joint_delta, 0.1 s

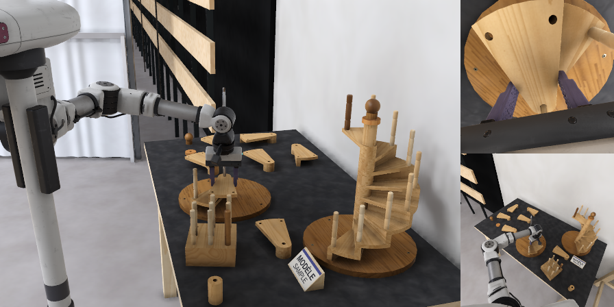R joints -19 88 100 90 101 82 82, 768 -227 87, 14 7 -99, -42 91 1, 60. Torso joints 688. Base. Camera -509 -901 746, 83 42 -36, 45 -89 0

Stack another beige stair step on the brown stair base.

R500500500501500500500512 B500500500
